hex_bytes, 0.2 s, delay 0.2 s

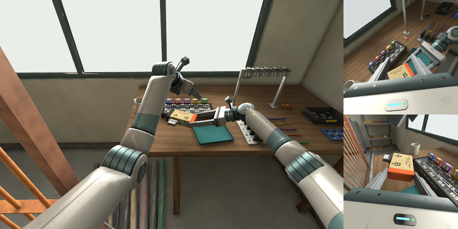R 118 549 697, -88 38 27, 34 13 93, 90. L 97 401 715, 48 66 58, 74 5 -67, 75. Camera 655, 0 59 81, 100 0 0

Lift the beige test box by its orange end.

8E48DF66773985C96161280180180180080080069D
